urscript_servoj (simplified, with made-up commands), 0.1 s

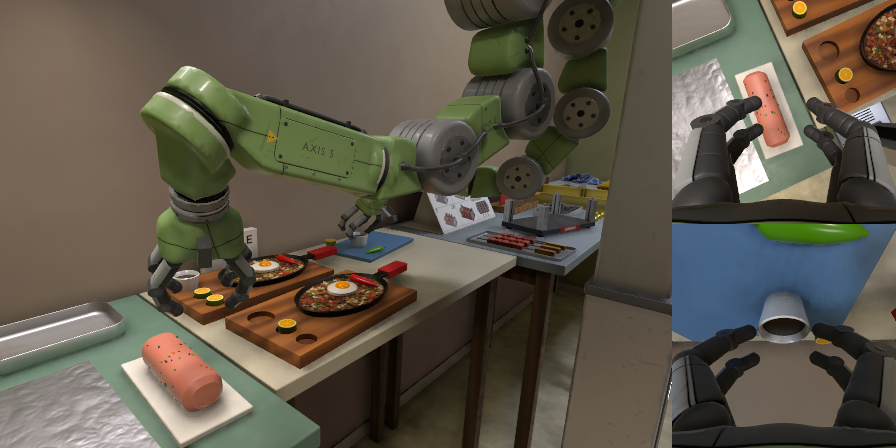R joints -12 -8 32 74 152 77 80, 598 -111 56, 56 1 -83, -3 100 0, 58, tips 18 -36 138, 18 38 138, -18 38 138, -18 -37 138. L joints 78 -15 69 51 85 -140 50, 285 552 149, 45 -21 -86, -43 -90 0, 49, tips 18 33 147, 18 -33 147, -18 -33 147, -18 33 146. Torso joints 833. Base. Camera -191 801 365, 67 -70 -23, -72 -69 1
right: servoj([-0.2145, -0.1400, 0.5642, 1.2989, 2.6472, 1.3459, 1.3969])
right: rq_move(138)
right: set_thumb([0.018, -0.036, 0.138])
right: set_index([0.018, 0.038, 0.138])
right: set_middle([-0.018, 0.038, 0.138])
right: set_ring([-0.018, -0.037, 0.138])
left: servoj([1.3552, -0.2662, 1.2013, 0.8890, 1.4860, -2.4420, 0.8755])
left: rq_move(155)
left: set_thumb([0.018, 0.033, 0.147])
left: set_index([0.018, -0.033, 0.147])
left: set_middle([-0.018, -0.033, 0.147])
left: set_ring([-0.018, 0.033, 0.146])
set_torso([0.833])
set_base([0.000, 0.000, 0.0000])

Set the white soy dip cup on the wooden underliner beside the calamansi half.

right: servoj([-0.2141, -0.1189, 0.5393, 1.2719, 2.6577, 1.3084, 1.4139])
right: rq_move(137)
left: servoj([1.3561, -0.2665, 1.2017, 0.8889, 1.4868, -2.4427, 0.8753])
left: set_thumb([0.018, 0.032, 0.147])
left: set_middle([-0.018, -0.033, 0.146])
left: set_ring([-0.018, 0.033, 0.147])
set_base([0.000, 0.000, -0.0002])
